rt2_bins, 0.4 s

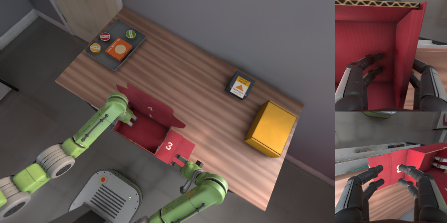R 509 -257 87, 13 46 -88, -2 89 46, 33, tips 19 -25 147, 18 25 146, -18 25 146, -18 -25 146. L 556 100 18, 4 3 -100, -3 100 3, 37, tips 18 27 146, 18 -26 145, -18 -27 146, -18 28 147. Base. Camera 422 -170 947, 29 11 -95, 53 -84 7

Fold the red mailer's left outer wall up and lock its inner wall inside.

0 119 99 79 176 128 129 187 128 128 128 128 128 128 128 128 128 128 128 128 128 128 128 128 128 128 175 128 128 128 128 128 128 128 128 128 128 128 128 128 128 128
